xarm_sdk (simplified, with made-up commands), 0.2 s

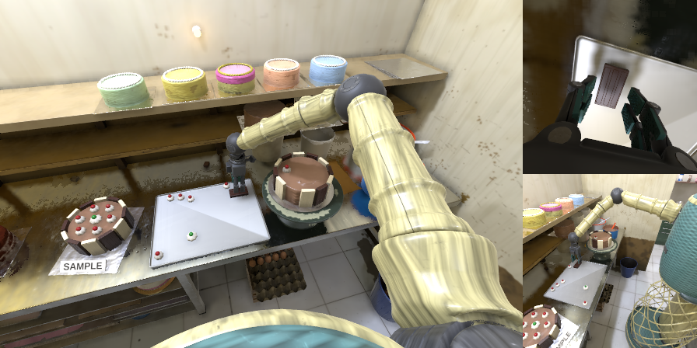R 856 -162 884, 2 5 -100, -100 10 -1, 55. Base. Camera 129 -28 1640, 69 -23 -69, -32 -95 0
arm.set_servo_cartesian([855.6, -162.3, 884.3, -179.3, 3.0, -95.5])
arm.set_gripper_position(418)
base.move(0.0, 0.0, 0.0)

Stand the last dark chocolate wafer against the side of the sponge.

arm.set_servo_cartesian([855.2, -161.4, 867.9, -179.3, 3.0, -95.5])
